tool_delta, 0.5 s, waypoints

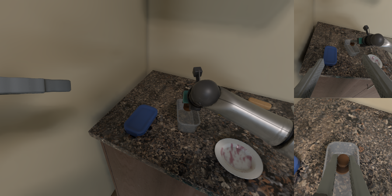R 173 382 472, 10 69 71, 99 1 -15, 22. L -166 137 207, 56 46 69, 83 -35 -44, 80. Camera 1396, 0 61 79, 100 0 0

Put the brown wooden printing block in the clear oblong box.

R460500539500500500478 L500500500
